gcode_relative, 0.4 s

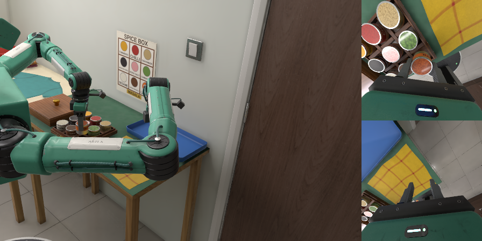R 567 -201 178, -1 0 -100, -27 -96 0, 44. L 417 155 96, -1 0 -100, -49 -87 1, 53. Camera -32 -1078 814, 56 69 -46, 80 -59 10

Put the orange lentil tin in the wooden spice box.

T1 G91 G1 X0.2 Y0.3 Z0.0
T2 G91 G1 X-2.2 Y-0.1 Z-18.6 A0.0 B0.0 C0.0 S42.6
